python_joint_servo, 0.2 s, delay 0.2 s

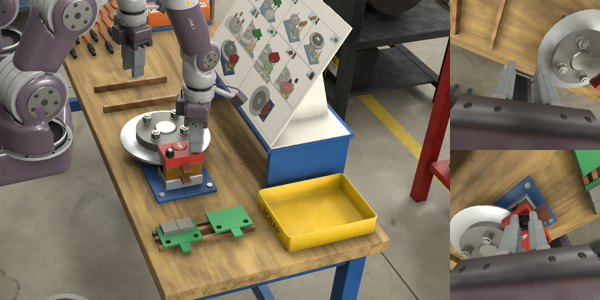R joints -12 28 26 103 0 23 -140, 412 -112 116, 0 0 -100, -46 -89 0, 16. L joints -8 15 21 122 -1 22 -159, 354 147 173, 0 1 -100, 21 -98 -1, 32. Torso joints 748. Base. Camera -112 -1325 1070, 35 72 -59, 91 -40 6
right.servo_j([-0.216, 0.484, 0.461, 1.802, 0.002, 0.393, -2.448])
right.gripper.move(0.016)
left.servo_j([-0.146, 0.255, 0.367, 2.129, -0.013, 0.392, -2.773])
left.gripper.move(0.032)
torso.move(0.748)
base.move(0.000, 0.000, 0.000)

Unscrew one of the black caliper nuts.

right.servo_j([-0.218, 0.482, 0.464, 1.800, -0.002, 0.393, -2.864])
right.gripper.move(0.030)
